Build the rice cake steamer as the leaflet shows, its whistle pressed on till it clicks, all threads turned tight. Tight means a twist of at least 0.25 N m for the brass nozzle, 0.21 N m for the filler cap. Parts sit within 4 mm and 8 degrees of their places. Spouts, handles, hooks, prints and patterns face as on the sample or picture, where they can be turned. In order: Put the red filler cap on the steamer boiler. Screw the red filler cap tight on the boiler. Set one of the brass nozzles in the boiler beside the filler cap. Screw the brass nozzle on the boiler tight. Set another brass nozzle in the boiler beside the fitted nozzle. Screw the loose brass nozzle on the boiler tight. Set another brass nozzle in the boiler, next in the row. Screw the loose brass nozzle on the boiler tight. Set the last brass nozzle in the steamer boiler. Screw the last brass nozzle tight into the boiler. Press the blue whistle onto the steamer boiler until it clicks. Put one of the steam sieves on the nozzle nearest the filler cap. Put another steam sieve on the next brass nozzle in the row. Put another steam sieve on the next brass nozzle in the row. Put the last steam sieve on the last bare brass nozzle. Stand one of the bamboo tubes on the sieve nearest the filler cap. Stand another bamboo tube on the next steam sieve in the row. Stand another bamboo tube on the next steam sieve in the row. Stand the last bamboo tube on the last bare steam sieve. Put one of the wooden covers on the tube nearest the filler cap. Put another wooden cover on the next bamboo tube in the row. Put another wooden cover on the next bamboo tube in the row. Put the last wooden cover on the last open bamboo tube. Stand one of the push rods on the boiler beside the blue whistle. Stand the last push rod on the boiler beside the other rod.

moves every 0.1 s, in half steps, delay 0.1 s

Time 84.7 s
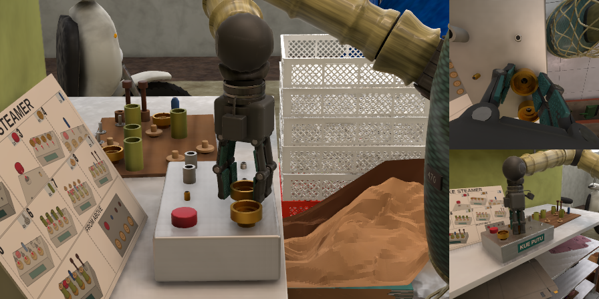C521 R506621520500600500590500457046e500544638

R500502500500554500500e509480496
R500502500500582500500
R500502500500600500500e518462490
R502502498500610500500
R502502498500612500500e526452487
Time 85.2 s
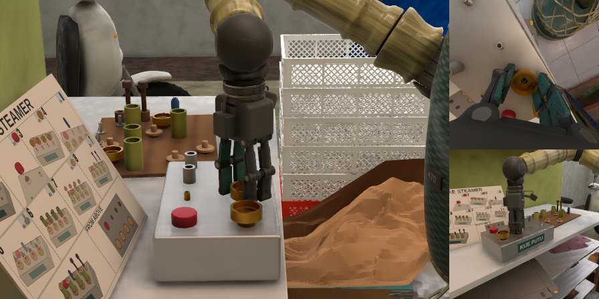C521 R506621520500600500545500410046e504535637

R502502498500610500500
R502502498500608500500e529450482
R502502498500610500500
R502502498500610500500e534446477
R502502498500610502500
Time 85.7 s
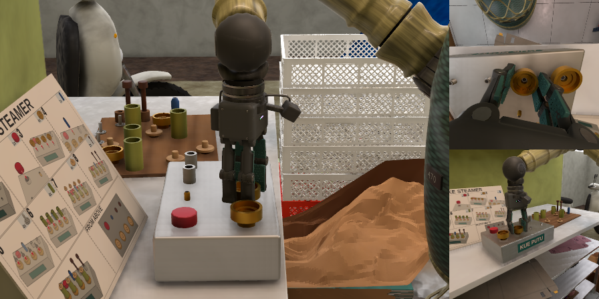C521 R506621520500600500437500422046e513521632

R502504498502610502500e540444467
R501504496502610500500
R499504496500610500500e547442460
R499504496500610502500
R499504496502610502500e555440450
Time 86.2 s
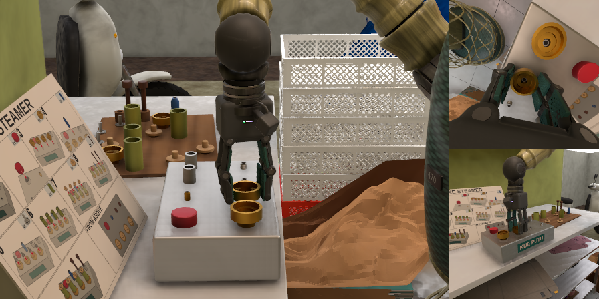C521 R506621520500600500400500503046e525505623

R499504496502612502500
R500506498500610502500
R498508498500608502500e562446435
R498508498502610502500e563452428
R498510498502610502500e568454421
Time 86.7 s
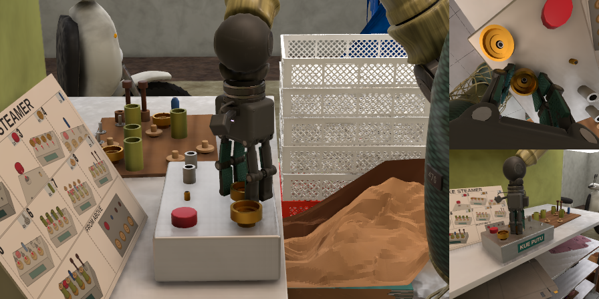C521 R506621520500600499451501587046e542490608

R498512498502610502500e571460415
R498514498502610502500e572464410
R498516500502608502500e569472409
R498516500502594502500
R498518500502578500500
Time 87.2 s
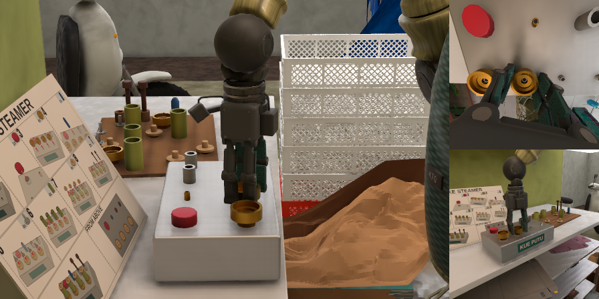C521 R506621520500600499548501588046e560481589

R498518500502560500500
R498518502502542500500
R498516502502526500500
R498516502502514500500
hold
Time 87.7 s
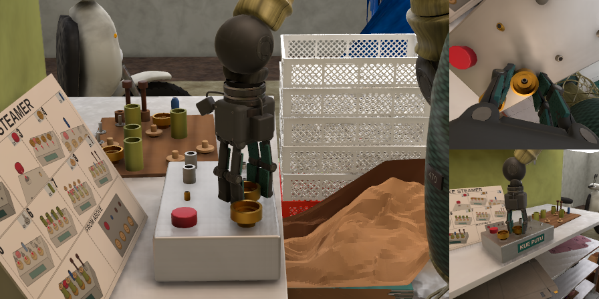C521 R506622520500600500580500560045e567480580

R500514500500500500500
R500514500500500500490
hold
hold
hold
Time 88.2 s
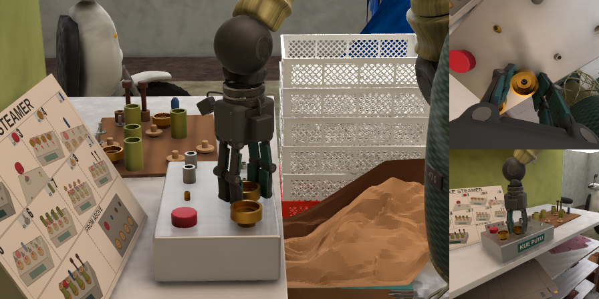C521 R506622520500600500580500560045e567480580

hold
R500514500500508500500
R500516500500516500500
R500516500500516500500
R500514500500512500500
hold
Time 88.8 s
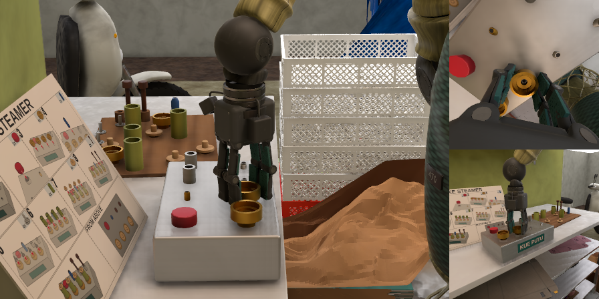C521 R506622520500600500585500552045e569480577

hold
R500514500502512500500e496504489
R500516500502518500500e500504482
R500516500500518500500e502504481
R500514500500514500500e501504484
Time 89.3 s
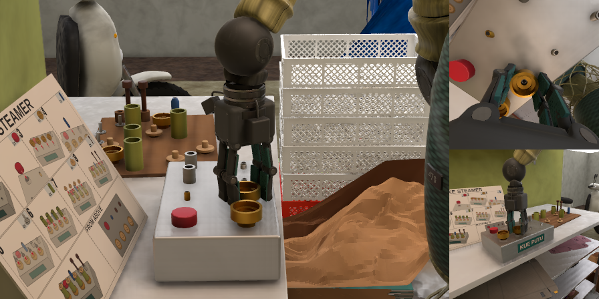C521 R506622520499600500589500545045e570480576

Re499504486
hold
hold
R500508500
R500502500500506498510
R500500500500506498508
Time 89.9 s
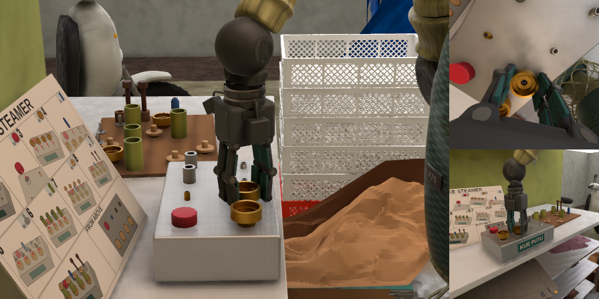C521 R506622520500600500590500543055e570480576

R500500500500504500500
hold
hold
hold
R500490500
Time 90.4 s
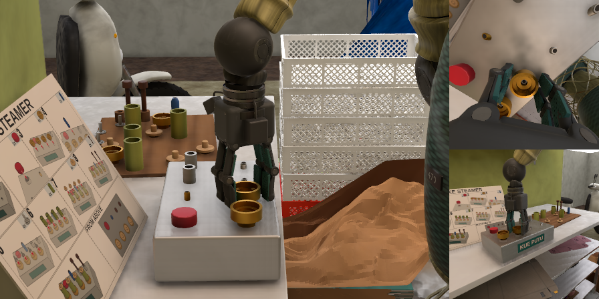C521 R506622520500600500591500542053e570480576

R500476500
R500458500
R499452504
R495464524500498500500
R485482546500494500500
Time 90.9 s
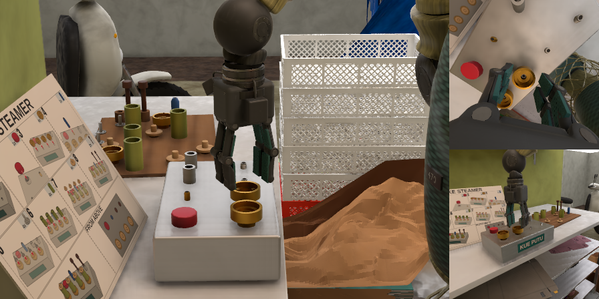C521 R505612523500600500590500543053e575477581

R475496578500490500500
R468500606500486500500e480496584
R467500621502478500500e476500603
R464500627502468500510e475504611
R462502628500460500500e477510619
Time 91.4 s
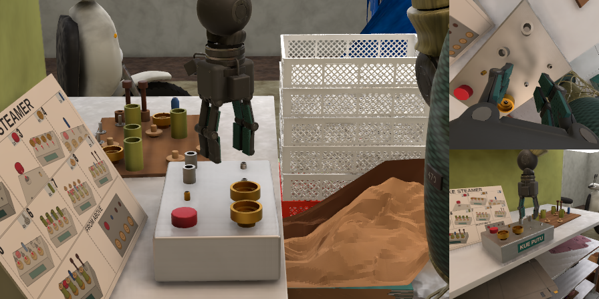C521 R497612550500600500582500557054e571477604

R462500628500452500500e478516627
R464500627502444500500e482526632
R462500628502436500500e483536642
R462500626502432502500e488546643
R462500626502430502500e494554644
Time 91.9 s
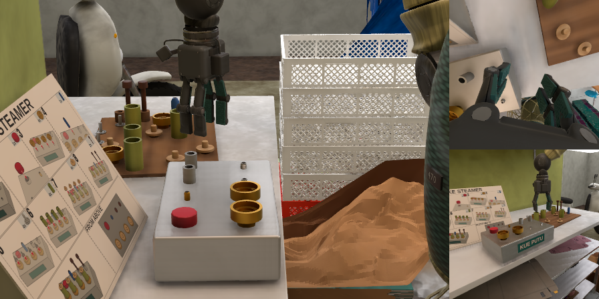C521 R487612584500600499541501591063e566485643

R460498628502426502500e500562645
R460498628502428500500e507568635
R462500626502430500500e511574624
R462500626502434500500e515576615
R462498626502440502500e518572602
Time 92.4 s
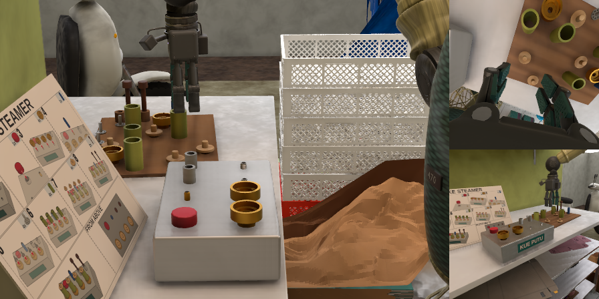C521 R477612619501600499477501597063e568504679

R460498628502448502500e520570590
R462498626502458502500e519566576
R462500626502464500500e517562564
R462500624502472500500e515552552
R464504615502482502500e510546541
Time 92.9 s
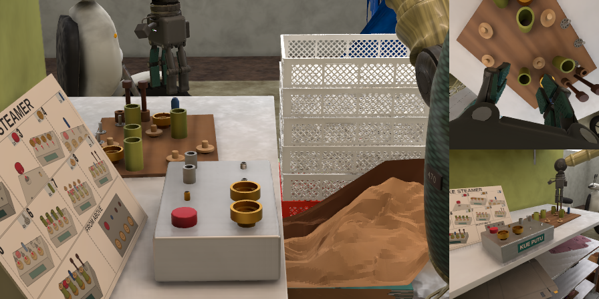C521 R467613653501600499442501582063e573523700

R471516591502488502500e504536530
R482532563e496530519
R490546533e490522510
R496550511502498500500e487518507
R498536500
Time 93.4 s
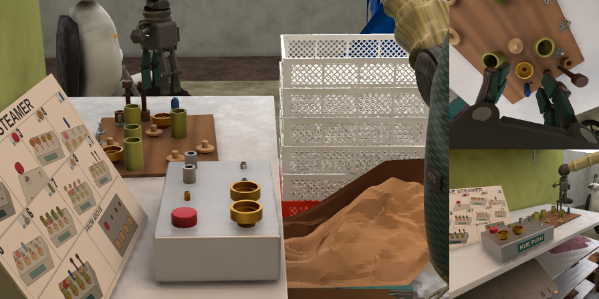C521 R462622668501600499437501578063e571531706

R500520498
hold
hold
R500498500
hold
R500502498
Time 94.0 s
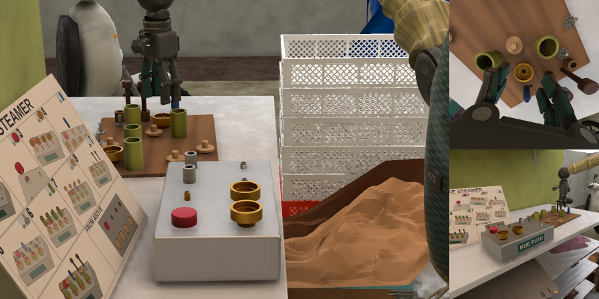C521 R462625668500600500437500578063e571532706

R502514498
R502526498
R502538500
R502546500e489518508
R502544498e489520508
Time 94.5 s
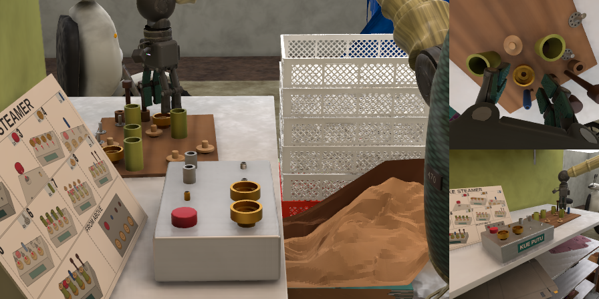C521 R462633668501600500437500578063e568534706

R500536498
R500522498
R502510498500500502500
hold
R502500500
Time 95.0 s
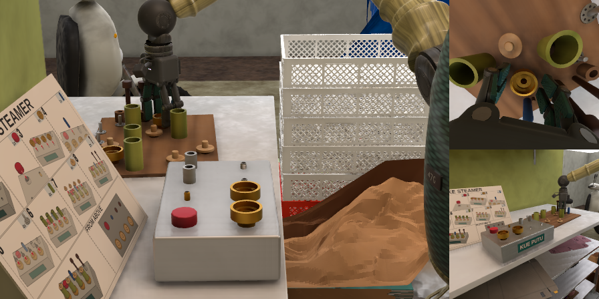C521 R463639668500600500437500578063e567536707

hold
R500498498500500500475
hold
hold
R500500500
hold
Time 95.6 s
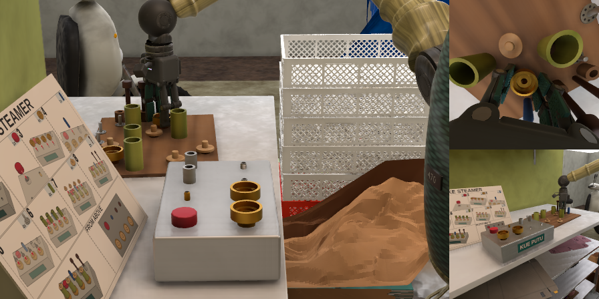C521 R462639668500600500437500578046e567536707

hold
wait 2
R500490500
R502474498
R502442491e516482497
R506416480500496500500e521474494
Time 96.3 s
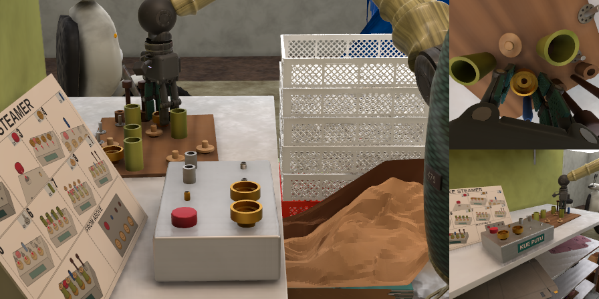C521 R463635668500600500437500578045e569534707

R516400456500486500500e522464485
R524402428502476500500e518462480
R531422402502460500500e508468480
R538448386500444498500e496480482
R542476382500426498500e485492489
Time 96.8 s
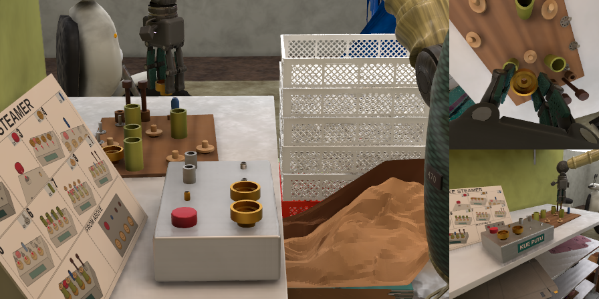C521 R468612650499600501421499561045e572525702

R540494382498412498500e474504491
R540500382498402498500e465508491
R541502380498396498500e458506486
R541502380498394498500e453502479
R541502378498390498500e448500474
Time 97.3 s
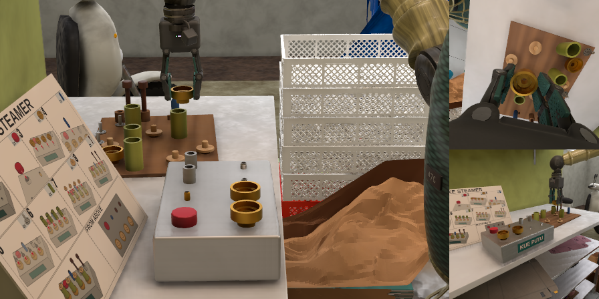C521 R479610618500600501402500479045e563525697

R541504380498390498500e444498466
R541504380498390498500e441496459
R540504382498392498500e438496453
R539504380498394498500e435494448
R541506380498394498500e431494440
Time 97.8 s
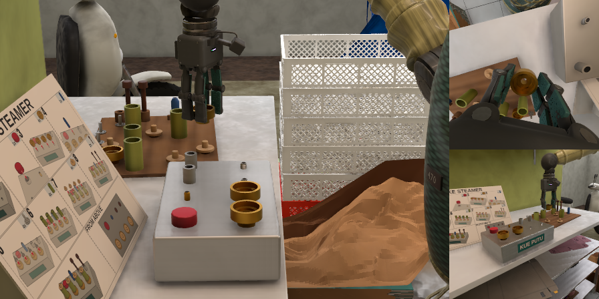C521 R490611587500600501466501406045e547522684

R541506380498396498500e429496433
R539506380498408498500e432494426
R539506380498418498500e435492417
R540504384498434498500e440490412
R536504393498452498500
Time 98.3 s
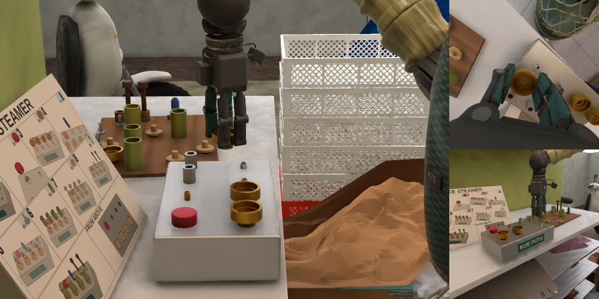C521 R501612554499600501549501413045e529519662

R528504417498468498500
R519504441498482498500
R510502469498492498500
hold
hold
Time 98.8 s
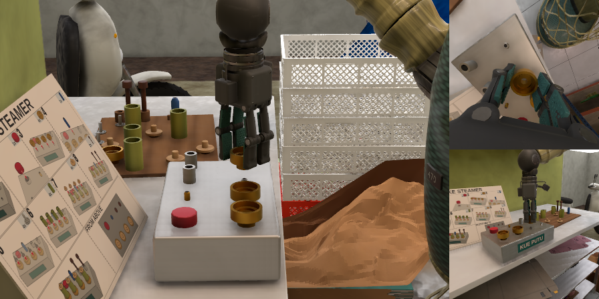C521 R506613538500600501566500425045e524517650

hold
hold
R500510498
R500522500
R500524500
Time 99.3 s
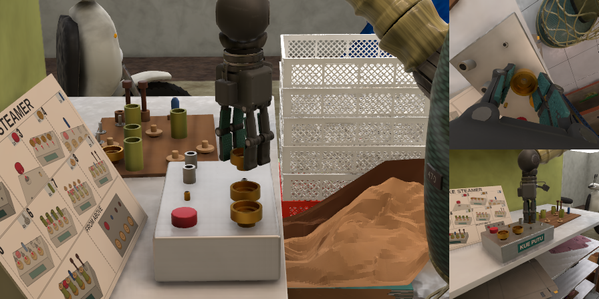C521 R506616538500600500566500425045e523517650

R500516500
R502510500
R502508500
R500508500
R500510500
